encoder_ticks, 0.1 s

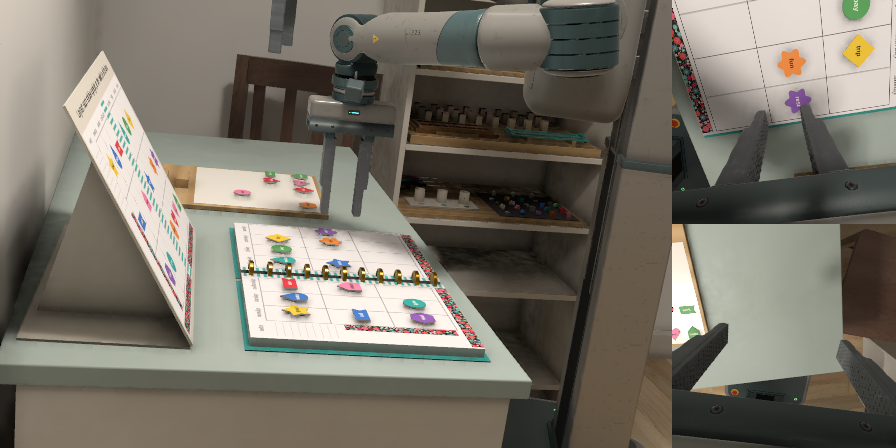R joints 100 16 -87 87 -81 96 -108, 625 -17 231, 0 0 -100, 0 -100 0, 128. L joints 99 87 -109 120 85 -81 -43, 423 513 58, 0 1 -100, 97 23 0, 39. Torso joints 681. Base. Camera 300 2033 478, 8 -96 -28, -99 -12 11
3187,2229,1055,3034,1130,3140,814,128,3169,3035,812,3415,3013,1121,1563,39,681,0,0,2048

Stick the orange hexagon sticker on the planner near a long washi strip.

3187,2229,1055,3035,1130,3140,814,128,3170,2936,800,3431,3020,1143,1669,39,681,0,0,2048
